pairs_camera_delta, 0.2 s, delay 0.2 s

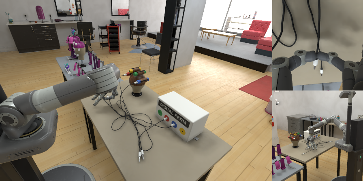R -223 70 1154, -17 76 63, -89 16 -42, 0, tips 0 -14 158, 30 114 166, 0 8 160, -30 114 166. Camera 724, 3 -85 -52

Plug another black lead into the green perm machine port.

position x=+30 y=-15 z=-65 rotation rx=+0.0 ry=+7.1 rz=+1.2 thumb thumb_x=+0 thumb_y=+2 thumb_z=-1 index index_x=+0 index_y=+1 index_z=-1 middle middle_x=+0 middle_y=-5 middle_z=-3 ring ring_x=+0 ring_y=+4 ring_z=-4
